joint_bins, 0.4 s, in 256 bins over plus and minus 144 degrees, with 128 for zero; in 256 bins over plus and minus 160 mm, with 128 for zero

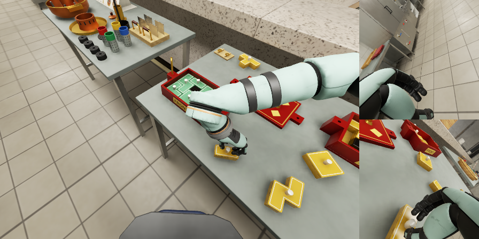R joints 105 43 -94 117 -125 131 -23, 382 -138 48, 0 0 -100, -32 -95 0, 22, tips 12 22 105, 20 57 106, 6 57 105. L joints 94 113 -86 105 100 -101 129, 443 591 166, 0 0 -100, -15 -99 0, 22, tips 12 -22 104, 20 -57 105, 5 -57 105. Torso joints 155. Base. Camera 201 5 473, 56 3 -83, 4 -100 -1

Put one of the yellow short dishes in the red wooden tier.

127 128 128 128 127 127 128 70 128 128 128 128 128 128 128 128 128 128 128 128 128 128 128 128 70 128 128 128 128 128 128 128 128 128 128 128 128 128
